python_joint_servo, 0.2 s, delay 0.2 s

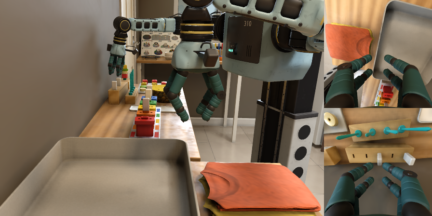R joints 94 87 -93 96 85 -82 -56, 456 -505 131, 16 -7 -98, 42 91 0, 19, tips 19 -17 131, 19 18 131, -19 17 131, -19 -17 131. L joints 92 69 -79 98 -87 103 20, 467 361 200, 0 0 -100, 99 -16 0, 25, tips 19 21 131, 19 -21 131, -19 -20 131, -19 21 131. Torso joints 705. Base. Camera 702 835 367, -32 -90 -29, -94 34 1
right.servo_j([1.639, 1.513, -1.626, 1.672, 1.475, -1.435, -0.974])
right.gripper.move(0.019)
right.move_thumb(0.019, -0.017, 0.131)
right.move_index(0.019, 0.018, 0.131)
right.move_middle(-0.019, 0.017, 0.131)
right.move_ring(-0.019, -0.017, 0.131)
left.servo_j([1.612, 1.210, -1.384, 1.718, -1.523, 1.789, 0.350])
left.gripper.move(0.025)
left.move_thumb(0.019, 0.021, 0.131)
left.move_index(0.019, -0.021, 0.131)
left.move_middle(-0.019, -0.020, 0.131)
left.move_ring(-0.019, 0.021, 0.131)
torso.move(0.705)
base.move(0.000, 0.000, 0.000)

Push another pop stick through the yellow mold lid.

right.servo_j([1.638, 1.510, -1.626, 1.675, 1.473, -1.436, -0.968])
left.move_thumb(0.019, 0.020, 0.131)
left.move_index(0.019, -0.020, 0.131)
left.move_ring(-0.019, 0.020, 0.130)
